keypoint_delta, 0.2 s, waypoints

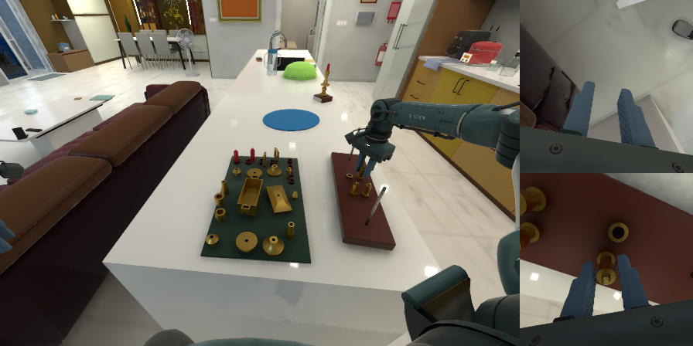R 344 418 545, 0 100 1, -41 0 91, 25. L -522 365 243, -1 100 -1, 59 0 -80, 27. Base. Head -22 38. Camera 486, 0 62 79, 100 0 0

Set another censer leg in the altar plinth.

R500500500502499496498499504 L500499500500501500500500500 B500500500
